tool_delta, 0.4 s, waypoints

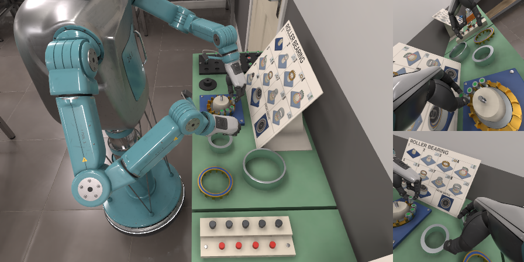R 59 662 583, 0 91 42, 100 0 1, 42, tips 15 7 124, 15 86 125, 7 44 74. L 117 708 796, -1 100 0, -50 -1 87, 4, tips 18 -34 124, 16 -60 125, 7 -45 63. Base. Camera 1637, -3 75 67, 100 4 0

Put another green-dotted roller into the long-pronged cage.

R500500500500500500499t500500500i500500500m500500499 L500498504500500501496t501474490i504525489m500500500 B500500500
